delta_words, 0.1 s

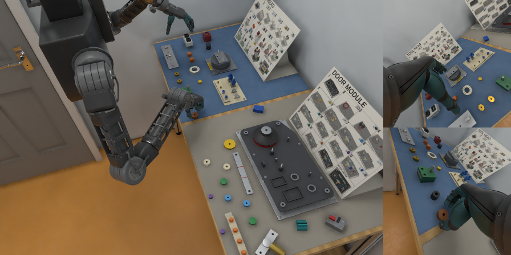R -72 1063 974, 0 100 1, 56 0 83, 46, tips 15 16 124, 24 77 125, 6 77 125, -10 40 66. L -124 843 1307, 1 100 0, -100 0 -8, 96, tips 15 12 123, 21 -106 124, 4 -106 125, -13 -107 122. Base. Camera 1097, -6 77 64, 100 8 0

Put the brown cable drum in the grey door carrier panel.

R right 1 down 9 close 5t500505500i500495500m500495500r500500500
